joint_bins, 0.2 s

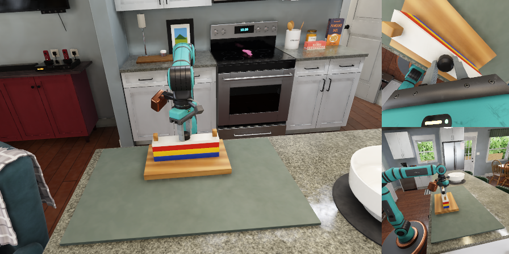R joints -15 -6 96 0 90 126, 575 142 134, 0 0 -100, 94 -35 0, 37. Base. Camera 1345 391 610, -84 -25 -48, -25 97 -5

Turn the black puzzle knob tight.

128 128 128 128 128 177 74 128 128 128
